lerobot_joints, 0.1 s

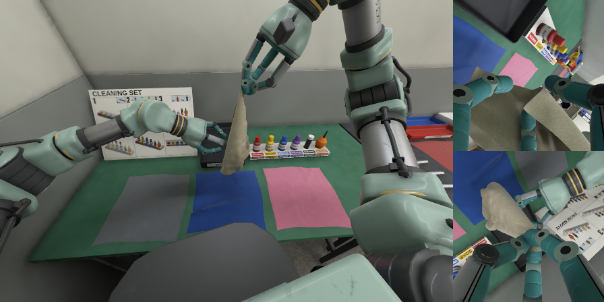R joints 99 41 -39 103 -129 147 173, 433 -184 374, 20 44 -87, 89 29 35, 0, tips 0 -5 147, 9 -2 148, 0 7 147. L joints 87 21 -81 97 -92 54 28, 495 -132 165, 1 -80 -60, 87 -29 39, 41, tips 0 29 146, 24 -14 145, -25 -15 145. Torso joints 267. Base. Head -17 43. Camera 105 -26 508, 70 -22 -69, -30 -96 0
{"right_j1.pos": 98.5, "right_j2.pos": 41.2, "right_j3.pos": -39.5, "right_j4.pos": 103.3, "right_j5.pos": -128.8, "right_j6.pos": 147.4, "right_j7.pos": 172.9, "right_grip.pos": 0, "right_thumb_x.pos": 0.0, "right_thumb_y.pos": -4.8, "right_thumb_z.pos": 147.2, "right_index_x.pos": 9.2, "right_index_y.pos": -2.4, "right_index_z.pos": 148.4, "right_middle_x.pos": 0.4, "right_middle_y.pos": 7.4, "right_middle_z.pos": 147.1, "left_j1.pos": 86.5, "left_j2.pos": 20.6, "left_j3.pos": -81.4, "left_j4.pos": 97.1, "left_j5.pos": -92.5, "left_j6.pos": 54.2, "left_j7.pos": 27.9, "left_grip.pos": 29, "left_thumb_x.pos": 0.0, "left_thumb_y.pos": 29.2, "left_thumb_z.pos": 145.9, "left_index_x.pos": 24.1, "left_index_y.pos": -14.3, "left_index_z.pos": 145.5, "left_middle_x.pos": -25.0, "left_middle_y.pos": -14.6, "left_middle_z.pos": 145.4, "t1.pos": 267.2, "forward.pos": 0.0, "left.pos": 0.0, "turn_left.pos": 0.0, "pan.pos": -17.2, "tilt.pos": 43.0}

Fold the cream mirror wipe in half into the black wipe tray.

{"right_j1.pos": 98.5, "right_j2.pos": 41.2, "right_j3.pos": -39.5, "right_j4.pos": 103.3, "right_j5.pos": -128.9, "right_j6.pos": 147.4, "right_j7.pos": 172.9, "right_grip.pos": 32, "right_thumb_x.pos": 0.0, "right_thumb_y.pos": 23.2, "right_thumb_z.pos": 127.2, "right_index_x.pos": -29.2, "right_index_y.pos": -16.9, "right_index_z.pos": 115.9, "right_middle_x.pos": 30.8, "right_middle_y.pos": -17.3, "right_middle_z.pos": 114.4, "left_j1.pos": 88.5, "left_j2.pos": 22.1, "left_j3.pos": -83.7, "left_j4.pos": 103.3, "left_j5.pos": -102.1, "left_j6.pos": 51.0, "left_j7.pos": 45.3, "left_grip.pos": 11, "left_thumb_x.pos": 0.0, "left_thumb_y.pos": 16.2, "left_thumb_z.pos": 141.9, "left_index_x.pos": 8.1, "left_index_y.pos": -4.3, "left_index_z.pos": 139.5, "left_middle_x.pos": -8.9, "left_middle_y.pos": -5.6, "left_middle_z.pos": 139.4, "t1.pos": 267.2, "forward.pos": 0.0, "left.pos": -0.1, "turn_left.pos": 0.0, "pan.pos": -17.3, "tilt.pos": 43.0}
